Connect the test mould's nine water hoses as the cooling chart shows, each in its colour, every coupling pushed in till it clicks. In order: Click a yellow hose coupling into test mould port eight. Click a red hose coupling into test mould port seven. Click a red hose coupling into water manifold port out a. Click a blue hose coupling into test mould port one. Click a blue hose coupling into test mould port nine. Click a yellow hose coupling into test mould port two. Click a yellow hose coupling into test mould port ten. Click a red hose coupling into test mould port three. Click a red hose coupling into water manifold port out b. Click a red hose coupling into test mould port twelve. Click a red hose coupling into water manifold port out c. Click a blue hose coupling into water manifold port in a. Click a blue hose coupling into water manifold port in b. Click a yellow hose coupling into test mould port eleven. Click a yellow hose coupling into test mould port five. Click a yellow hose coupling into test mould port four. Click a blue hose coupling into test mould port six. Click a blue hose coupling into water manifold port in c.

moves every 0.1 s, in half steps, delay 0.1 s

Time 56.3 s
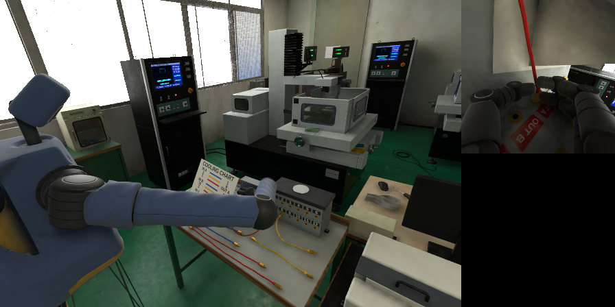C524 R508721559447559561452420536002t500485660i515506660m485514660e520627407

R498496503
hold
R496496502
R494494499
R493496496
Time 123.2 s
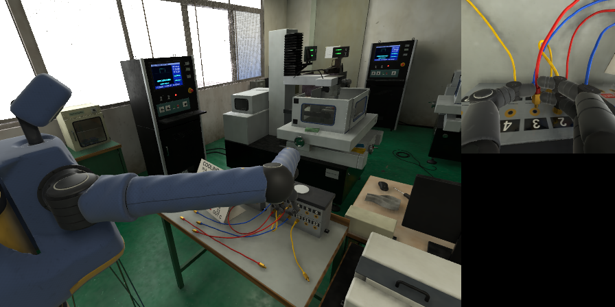C524 R565702498493599512425487565004t500485659i515508661m485514660e528588391

R503496507
R502494508497500501500
R504494505
R504496505
R501498505
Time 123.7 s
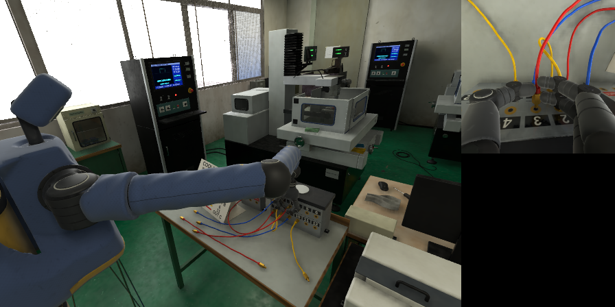C524 R567702499492599509426488566004t500485659i515508661m485514660e527588397

R500496507
R502496508
R505496508
R505496508
R505494510t500504498
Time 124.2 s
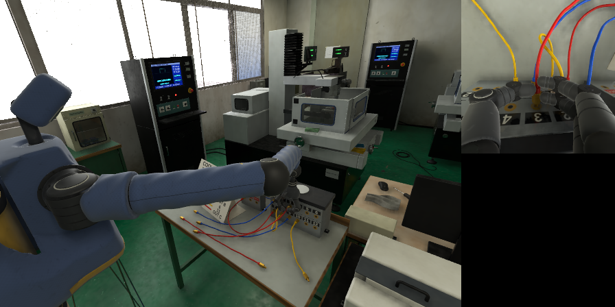C524 R568702501492599508426488567003t500485659i515507661m485514661e527588400

R507496511i500495498m500496498
R509496512t500505497i500495497
R508494514i500495497m500495497
R509492517t500506497i500494497
R512492519m500494497
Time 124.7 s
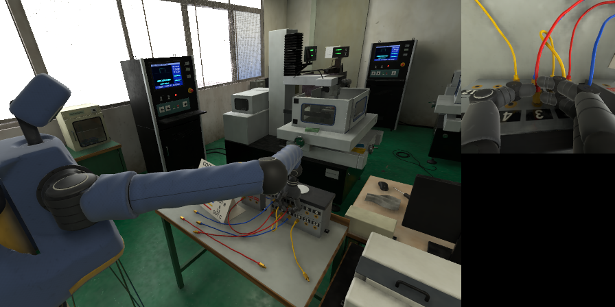C524 R570702502491599508426488567003t500485659i515507661m485514661e526589403

R514494520t500507496i500494496
R497498501500500500500
R492496498t500508496i500493496m500492497
hold
Rt500509495m500492496
